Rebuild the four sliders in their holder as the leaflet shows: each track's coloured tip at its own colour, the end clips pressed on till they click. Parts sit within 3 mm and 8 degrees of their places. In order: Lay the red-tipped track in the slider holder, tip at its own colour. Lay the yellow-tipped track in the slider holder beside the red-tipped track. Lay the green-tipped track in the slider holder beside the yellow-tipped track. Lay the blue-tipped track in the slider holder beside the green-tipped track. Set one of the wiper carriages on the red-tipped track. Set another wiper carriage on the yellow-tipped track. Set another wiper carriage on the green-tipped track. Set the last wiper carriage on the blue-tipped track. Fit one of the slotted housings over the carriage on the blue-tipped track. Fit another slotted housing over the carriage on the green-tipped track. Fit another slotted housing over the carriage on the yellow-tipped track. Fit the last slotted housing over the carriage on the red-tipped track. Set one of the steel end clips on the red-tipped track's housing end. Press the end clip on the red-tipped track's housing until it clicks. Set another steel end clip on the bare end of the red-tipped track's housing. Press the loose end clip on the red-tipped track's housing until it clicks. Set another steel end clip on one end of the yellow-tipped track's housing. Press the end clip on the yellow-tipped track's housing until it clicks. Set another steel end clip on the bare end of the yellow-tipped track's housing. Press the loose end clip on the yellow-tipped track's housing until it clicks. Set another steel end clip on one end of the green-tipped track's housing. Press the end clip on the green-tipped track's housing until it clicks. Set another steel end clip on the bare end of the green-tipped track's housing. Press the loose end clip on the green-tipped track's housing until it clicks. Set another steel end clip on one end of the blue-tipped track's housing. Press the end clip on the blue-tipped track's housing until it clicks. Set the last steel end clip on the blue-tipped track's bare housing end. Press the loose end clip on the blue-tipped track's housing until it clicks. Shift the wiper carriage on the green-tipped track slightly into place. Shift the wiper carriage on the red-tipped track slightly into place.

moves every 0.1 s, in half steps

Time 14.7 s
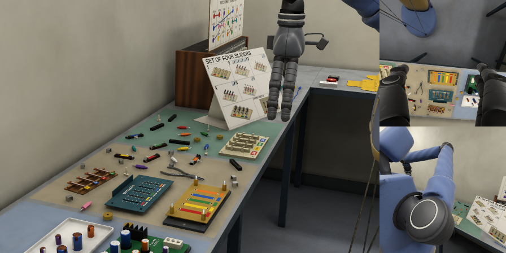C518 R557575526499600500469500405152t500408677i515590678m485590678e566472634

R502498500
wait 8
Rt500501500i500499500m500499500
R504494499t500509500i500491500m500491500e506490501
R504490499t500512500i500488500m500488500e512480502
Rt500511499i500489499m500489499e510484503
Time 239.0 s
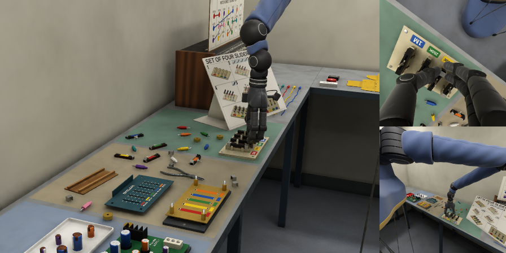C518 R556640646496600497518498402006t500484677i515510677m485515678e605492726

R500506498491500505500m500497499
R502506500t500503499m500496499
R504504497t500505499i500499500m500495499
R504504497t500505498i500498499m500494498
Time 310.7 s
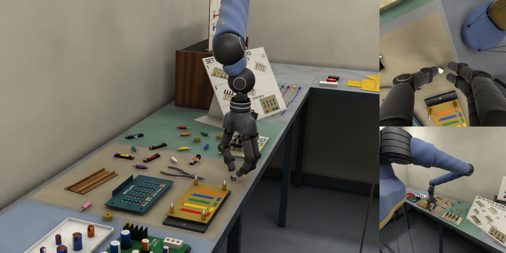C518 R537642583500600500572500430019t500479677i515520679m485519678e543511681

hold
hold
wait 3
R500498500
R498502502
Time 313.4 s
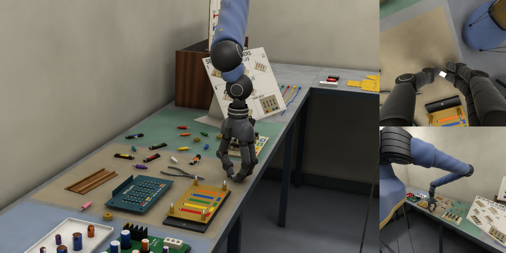C518 R536647585500600500572500431011t500483677i515515679m485517679e543512681

Rt500503499i500497499m500497499
Rt500506498i500495498m500495498
Rt500508497i500494498m500494498
hold
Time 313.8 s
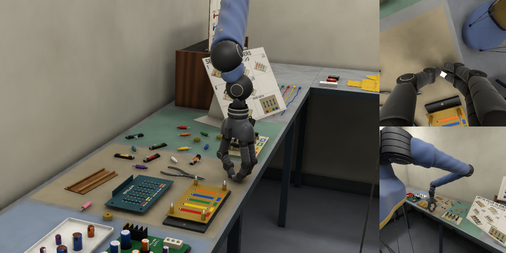C518 R536647585500600500572500431005t500486676i515510677m485516678e543512681

hold
R502482500t500504499i500501500m500495498
R504462501500502500500t500502499
R508440513502506500500t500501500i500502501m500496499
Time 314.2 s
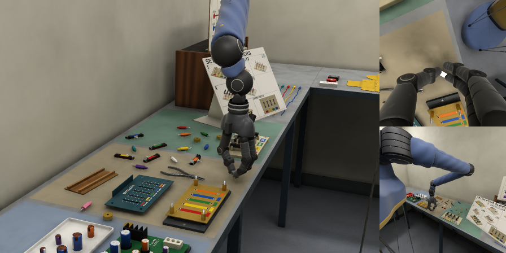C518 R536642585500600500571500430005t500486676i515510677m485516678e544511682

R512432529504510499500i500502501
R521438560506516499500
R533456590508522497500t500501499m500497499e561462572
R540476609508526497500i500501500e578468580
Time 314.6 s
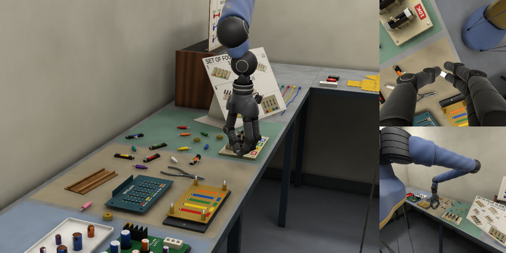C518 R541631600501600503562502421007t500485677i515511677m485516679e552503692

R541490617510528499500e586476580
R541494617510528499500e590478574
R543496615510530499500t500504499i500499500m500495498
R541496615510530499500t500505498i500498499m500494498
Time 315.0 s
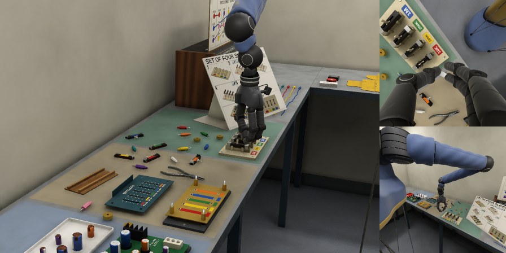C518 R550631625503600509543506410006t500485676i515512677m485516678e570498708

R541496615512530500500t500505498i500497499
R541494617512530500500i500498499
R541496615510528501500t500504499
R538498608508524501500t500503499
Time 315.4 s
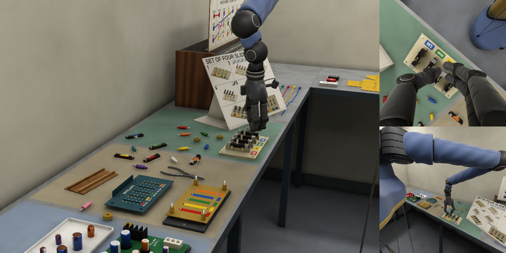C518 R558630650506599514524513404005t500486676i515509676m485516679e592494721

R536502598508518501500
R530512579506512501500i500501500m500495498
R523520559504508501500
R513524534t500502499
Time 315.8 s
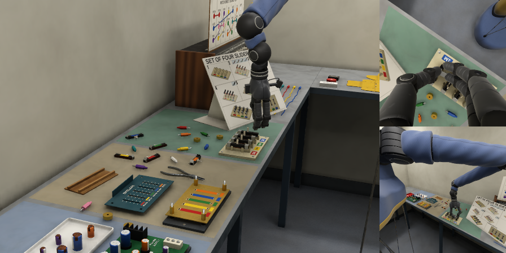C518 R563634666506598517515516402005t500485676i515510676m485516678e608491727

R506524513t500503499
R502514502m500494498
Rt500505498i500499500
R504496497
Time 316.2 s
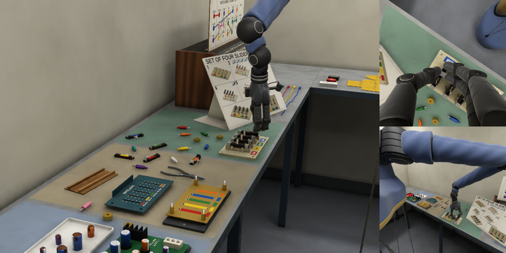C518 R564637668506598517515516403005t500485676i515510676m485515678e608492727

hold
hold
Rt500504499
hold
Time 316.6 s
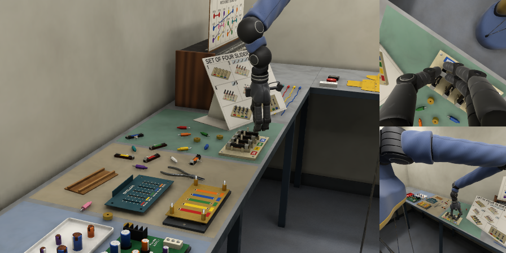C518 R564637668506598517515516403005t500486676i515509676m485516678e608492727

hold
Rt500503499i500501500m500495498
Rt500502499
R502496498i500502501m500496499
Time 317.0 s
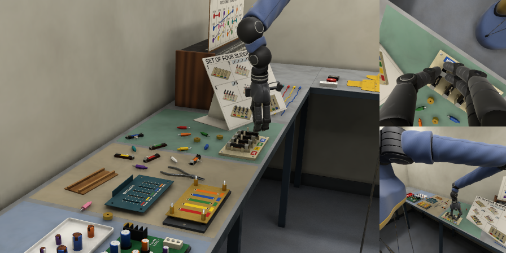C518 R564637667506598517515516403005t500485676i515510676m485516678e608492727

hold
Ri500500501m500495498
hold
hold
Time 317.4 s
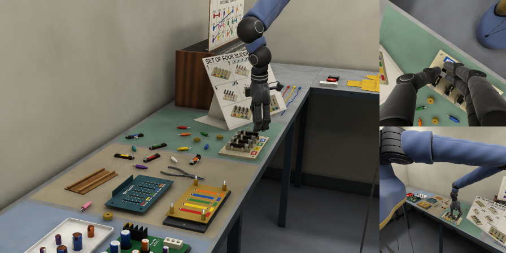C518 R564637667506598517515516403006t500485676i515511678m485515678e608492727

Rm500496499
Rt500502500i500501500
hold
Rt500501500m500497499
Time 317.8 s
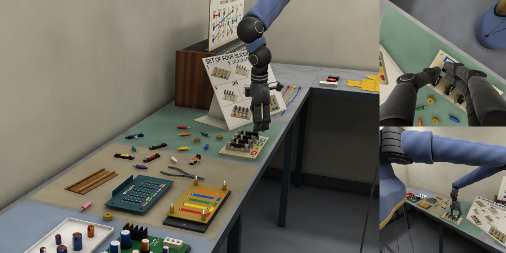C518 R564637667506598517515516403006t500484677i515511678m485515678e608492727

Ri500501500
hold
Ri500501500
Rm500498499
R501498496502502500500
R499500494506502497500
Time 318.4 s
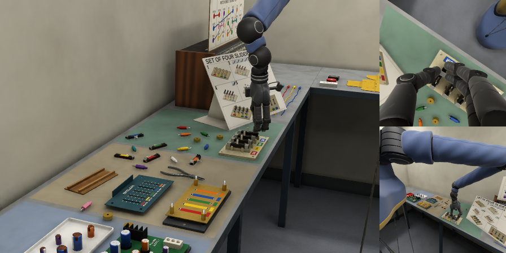C518 R564637667507598518515517403007t500484677i515512678m485516678e607492727

R497504492507502493500
R497506492507502493500
R499506496
hold
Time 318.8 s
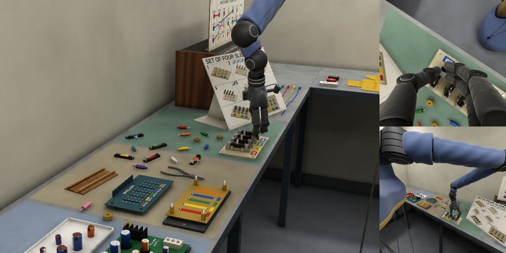C518 R563639667511597522514520403007t500484677i515512678m485516678e600494724

R506500501
hold
R504498501496500503500
R503498504490500503500
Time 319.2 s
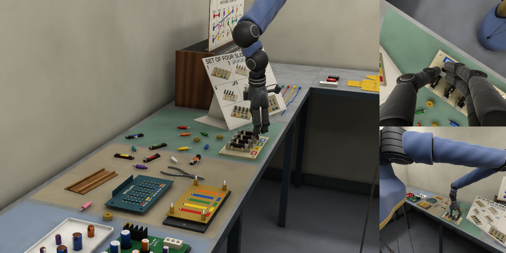C518 R563639667510598520514519403007t500484677i515512678m485516678e601494725

R505498505481500507500
R505500505477500509500
R507500505475500510500
R504502501479500509500
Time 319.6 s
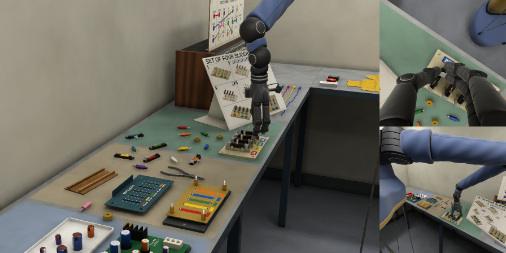C518 R564639668504600505514504401007t500484677i515512678m485516678e615489729

R500504500485500506500
R500506498490500503500t500502499
R502508498494500503500m500497499
R502508500t500502499i500499500m500495499
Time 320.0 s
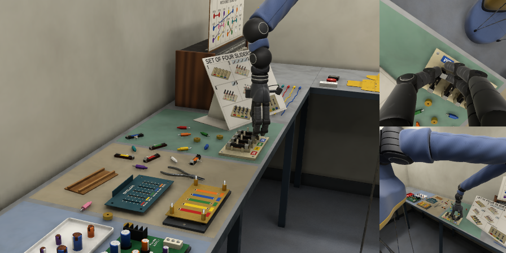C518 R563641668502600499514499401007t500485677i515512678m485516678e621488730

R504506499t500503499
R504504497i500498499m500495498
R504502497
R502502498m500496499
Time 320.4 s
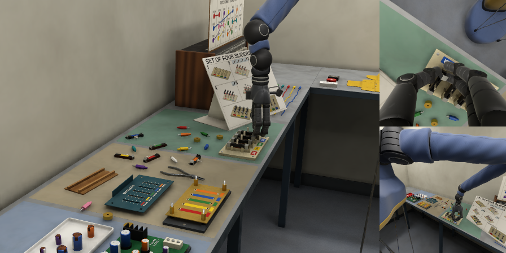C518 R564642668502600499514499401005t500485676i515511677m485515678e621488730

hold
hold
hold
Rt500501499m500499499
Rt500499500m500500499
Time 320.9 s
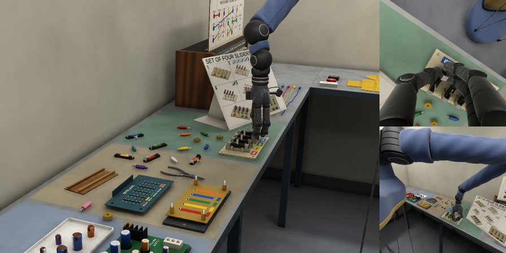C518 R564643668502600499514499401005t500486676i515511677m485515678e621488730

Rt500498500i500502500m500502500
Rt500497500i500503500m500503500
Rt500496500i500505500m500504500
Rt500496500i500505500m500504500
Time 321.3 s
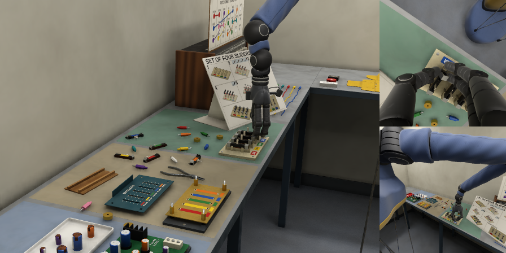C518 R564643668502600499514499401010t500483676i515513677m485517678e620488730

Rt500496500i500503500m500504500
hold
Rm500504501
Rm500505501
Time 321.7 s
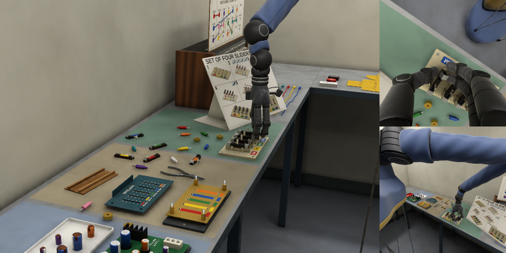C518 R564643668502600499514499401016t500479676i515516677m485518677e621488730

Rt500501500
Rm500505501
R502490498502498500500m500505502
R502478498502496500500m500506502
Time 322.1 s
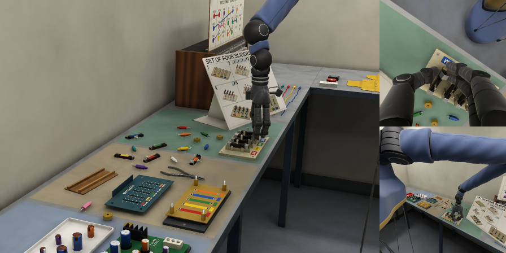C518 R564642668502600499514499401016t500480676i515516677m485521678e621488730

R501472496502488502500m500503501
R505474495507478505500t500499501i500501501m500498500
R507482493509472507500i500502501m500496499
R506492487509470507500i500503501
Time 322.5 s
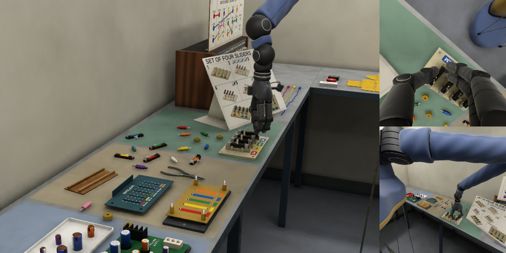C518 R564638668499600503527503404018t500479677i515517677m485522679e623487731

R507496481511470504500
R507498479511470504500
R507498479511472504500
R509500480508476503500
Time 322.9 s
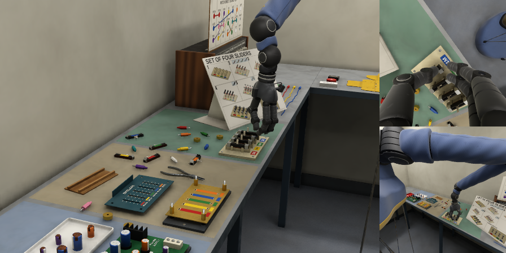C518 R565638664494599510547511413018t500479677i515519678m485520678e619488730

R508506485506484501500
R507512493
R504516499
R504514499
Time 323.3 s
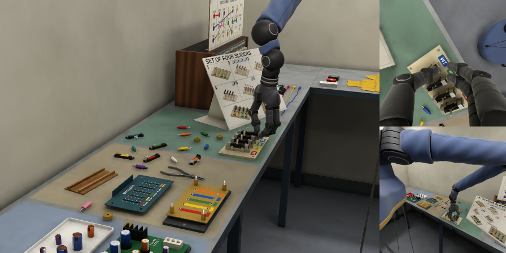C518 R565639662492599512553514417017t500480676i515519678m485520678e616490729

R506518499
R506522499
R506524499t500499501
hold
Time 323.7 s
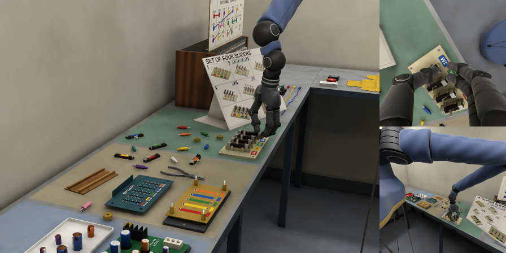C518 R565640662491599514553516417018t500480675i515519678m485520678e615490729

R506522499495500497500t500499502
hold
Rt500498503
R506524499
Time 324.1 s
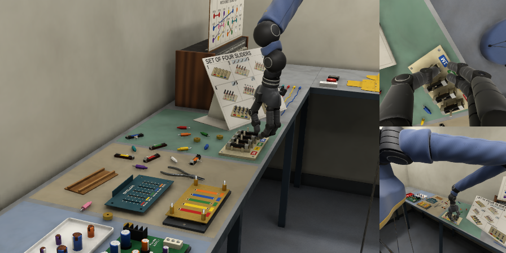C518 R565640663490599514553517417017t500480675i515519678m485520678e615490729

R506530499t500498504
R506532499
Rt500497504
Rt500497504
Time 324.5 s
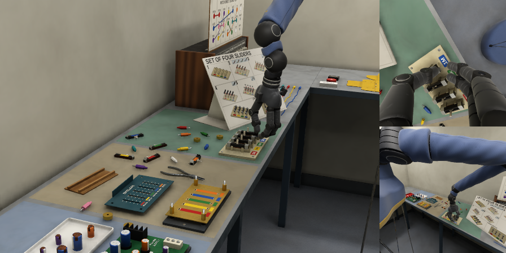C518 R566640662489598515553518417018t500480675i515519678m485520678e615490729

Rt500497504
hold
R506536501t500497504
R508540501
Rt500496505
hold
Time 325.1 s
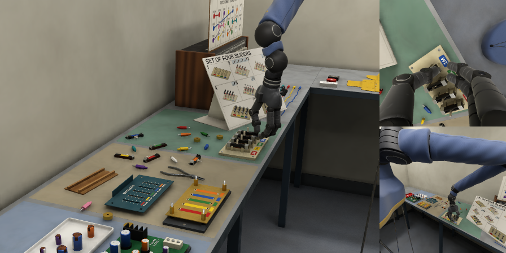C518 R566640662489598516553519417018t500479676i515519678m485520678e615490729

R506542501
hold
hold
R504530501
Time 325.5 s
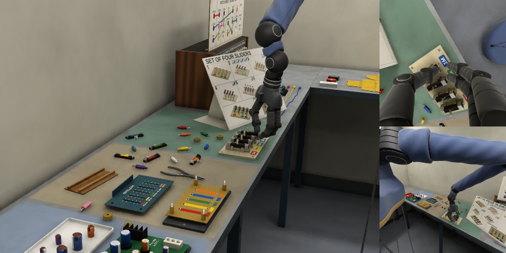C518 R566640662489598516553520417018t500479677i515519678m485520678e615490729

R502518502
R500506500
R500496498t500495503
R500492498t500494502
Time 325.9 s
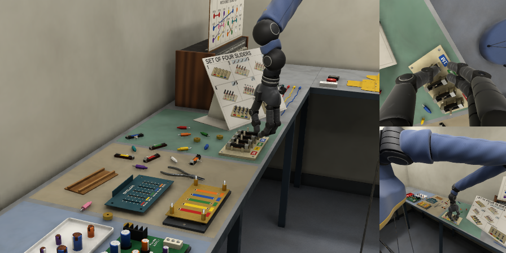C518 R565639662491599513553516417019t500478680i515519678m485520678e616490729

R502488498
Rt500499499
Rt500503497
hold
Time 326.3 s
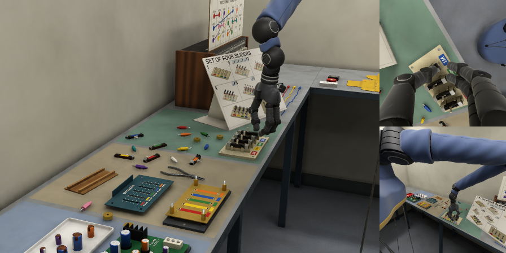C518 R565638662492599512553514417020t500477678i515519678m485520678e617489730

hold
Rt500501499
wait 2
R502500498
hold
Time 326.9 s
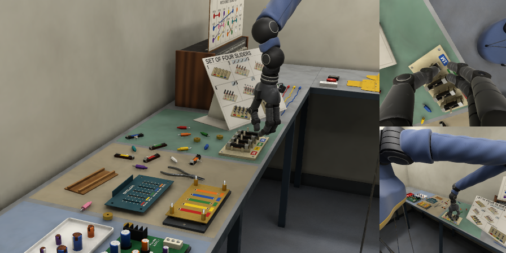C518 R565638662492599512553514416018t500479677i515519678m485520678e617489730

hold
hold
R502492500t500492500i500509500m500508500
R504486499t500483500i500517500m500516500
R504480497t500477500i500524500m500523500
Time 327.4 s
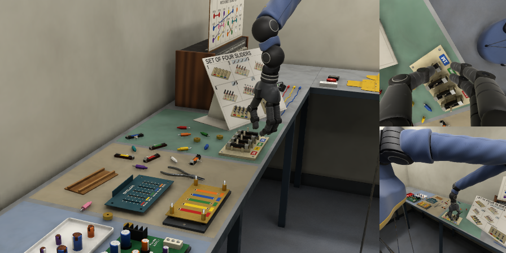C518 R566636663492599512553514416041t500467677i515530678m485530678e618489730

R502476498500498500500t500474500i500526500m500526500
R500476498499494496500t500474500i500527500m500527500
R500480498497488490500t500473500i500527500m500528500
R500486498494482487500t500481499i500520499
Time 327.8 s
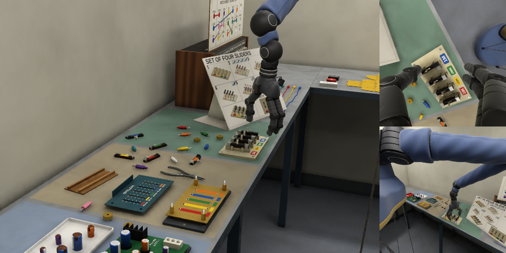C518 R565632663496599510559510420107t500434677i515563679m485564679e620487730

R500488498492478487500i500511499
R500490498492476487500
R502492500492476485500t500499500
R502492500492476485500
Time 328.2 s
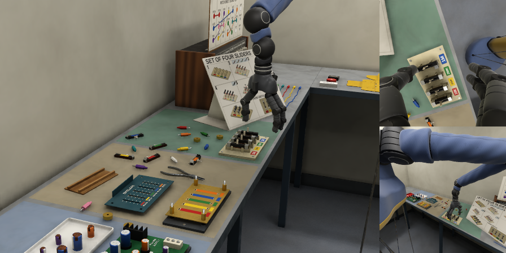C518 R565631662505600503572499431119t500428676i515570678m485570678e619487730

R500492500490476485500
R498492498490478487500
R500492498490478487500
R504494497488476488500
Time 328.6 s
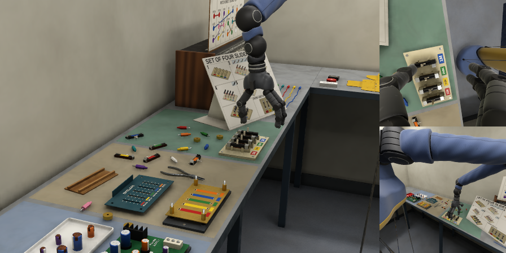C518 R565630662515599498582486445120t500428677i515570678m485570678e617488730

R506496497488476488500
R505498495488478488500
R507498493488478488500
R509498493488480490500
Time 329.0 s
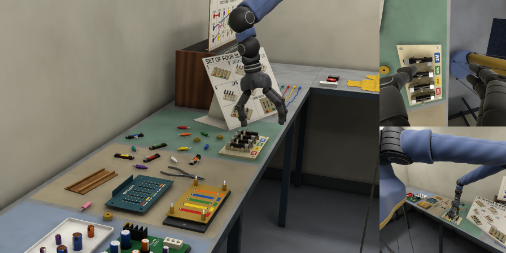C518 R566630662525597492589474461120t500428677i515570678m485570678e614489729

R511498490491486493500
R515498490493492497500
R517496489
R515496490
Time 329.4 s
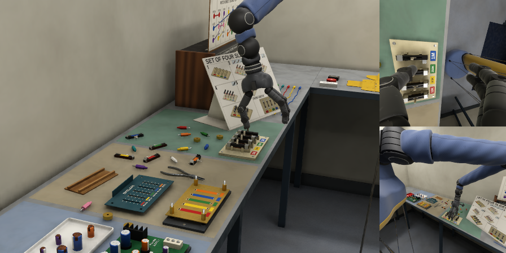C518 R569629660527596490590471467120t500428677i515570678m485570678e614489729

R511498490
hold
hold
hold
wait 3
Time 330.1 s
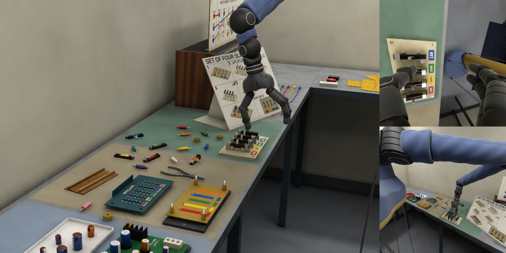C518 R570630659527596490590471467120t500428677i515570678m485570678e614489729

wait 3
R504500497
R504504497
R502508498
R502508498
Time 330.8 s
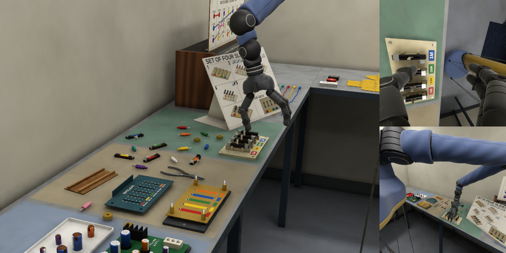C518 R570631659527596490590471467120t500428677i515570678m485570678e613489729

R502508498
R502508498
R502508498
R502508498
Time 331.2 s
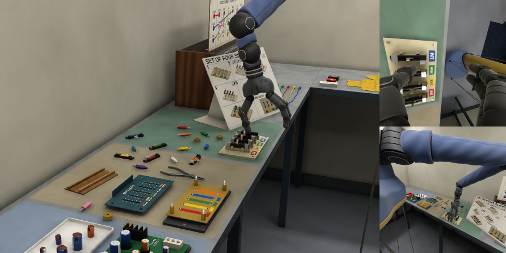C518 R570634659527596490590471467120t500428677i515570678m485570678e612490728

R502508498
R502508498
R504508497
R504508497
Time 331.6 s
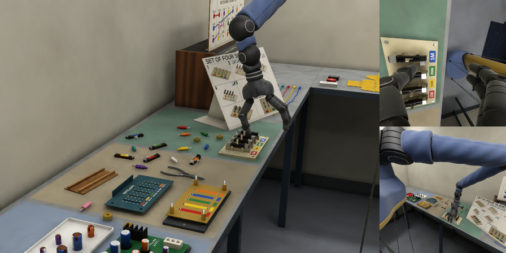C518 R570636659527596490590471467120t500428677i515570678m485570678e611491728

R502508498
R502508498
R502508498
R502508500
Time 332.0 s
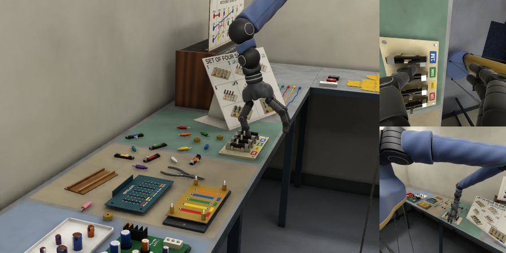C518 R569638659527596490590471467120t500428677i515570678m485570678e610492727

R502506500
R504504499
R504502497
hold
